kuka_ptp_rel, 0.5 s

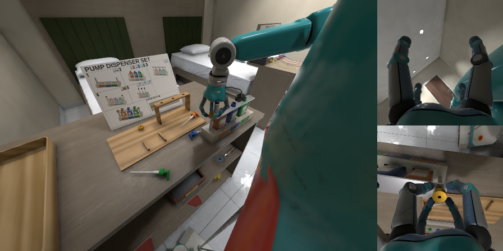R joints 3 70 -28 114 60 -78 -5, 302 -440 916, 0 -1 -100, 78 63 -1, 35, tips 0 -25 123, 24 0 123, 0 24 123, -24 0 123. L joints 43 -7 2 118 -39 73 -116, 229 105 1492, -71 -41 57, -59 79 -17, 126, tips 0 73 123, 73 0 123, 0 -73 123, -73 0 123. Torso joints 608. Base. Head -52 41. Camera 128 -66 1210, 46 -59 -66, -78 -62 0

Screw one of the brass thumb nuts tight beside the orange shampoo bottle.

R: PTP_REL {A1 6.23, A2 5.91, A3 -10.09, A4 0.19, A5 3.64, A6 6.54, A7 -60.44}
R: GRIP(35.7)
